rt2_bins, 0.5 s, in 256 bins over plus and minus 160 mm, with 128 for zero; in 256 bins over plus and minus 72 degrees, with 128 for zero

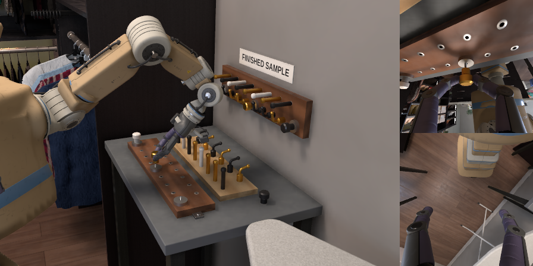R 324 -122 1105, 0 0 -100, 0 100 0, 126, tips 0 -74 146, 0 74 147. L 178 486 931, -49 -42 -76, 65 -76 0, 21, tips 0 19 146, 0 -19 146. Base. Camera 919 -323 1423, -55 75 -36, 81 59 1

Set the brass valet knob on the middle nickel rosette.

0 128 128 128 128 128 128 0 128 128 128 128 128 128 128 128 121 128 128 128 243 128 128 128 128 128 128 128 128 128
